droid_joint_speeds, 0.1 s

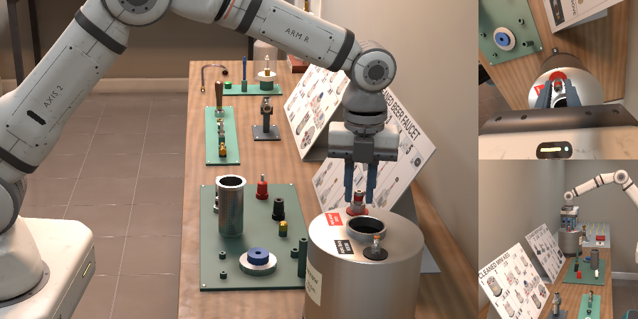R joints -13 33 82 0 64 105, 648 131 1023, 1 0 -100, 100 -4 1, 23. Torso joints 489. Camera 546 -947 1556, -8 91 -40, 100 10 1

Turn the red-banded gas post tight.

[0.00, 0.00, 0.01, 0.01, -0.01, -1.93, 0.79, 0.000]
